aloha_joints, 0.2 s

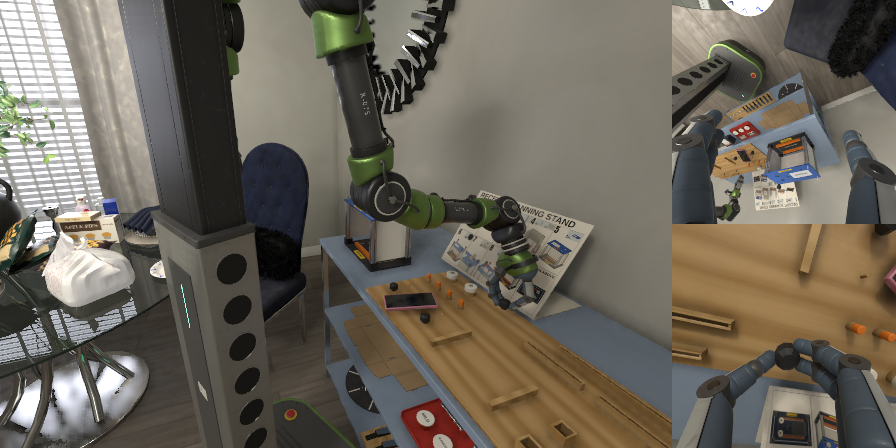R joints 25 8 74 -36 -72 -101, 456 -453 91, 1 6 -100, 10 99 6, 16, tips 0 -16 144, 12 18 146, -12 17 146. L joints 81 9 123 44 -109 159, 241 562 392, 16 -29 -94, 88 48 0, 126, tips 0 75 145, 12 -74 147, -12 -74 147. Torso joints 831. Base. Camera -368 -670 582, 65 67 -34, 71 -70 -2
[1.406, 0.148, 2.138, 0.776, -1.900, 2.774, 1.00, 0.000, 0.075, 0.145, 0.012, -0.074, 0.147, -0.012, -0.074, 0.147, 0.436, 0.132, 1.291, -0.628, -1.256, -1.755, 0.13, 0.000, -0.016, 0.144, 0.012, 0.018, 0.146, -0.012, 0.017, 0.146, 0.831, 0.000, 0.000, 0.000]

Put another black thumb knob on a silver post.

[1.406, 0.149, 2.138, 0.776, -1.899, 2.774, 1.00, 0.000, 0.075, 0.145, 0.012, -0.074, 0.147, -0.012, -0.074, 0.147, 0.285, 0.020, 1.512, -0.583, -1.285, -1.917, 0.02, 0.000, 0.006, 0.134, 0.012, -0.002, 0.138, -0.012, 0.000, 0.139, 0.831, 0.000, 0.000, 0.000]
